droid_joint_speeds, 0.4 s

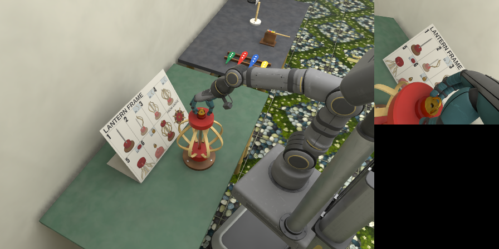R joints -18 -15 -6 124 15 36 -28, 410 115 302, -1 -1 -100, 87 49 -1, 34, tips 12 16 104, 20 62 105, 6 63 105. Torso joints 583. Base. Camera -57 639 1066, 46 -44 -77, -69 -72 0

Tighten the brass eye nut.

[-0.16, 0.68, -0.55, -0.68, 0.79, 1.30, -2.30, 0.59, 0.000, 0.000, 0.000, 0.000, 0.000, 0.000, 0.000, 0.000, 0.000, 0.000, 0.000, 0.000, 0.000]
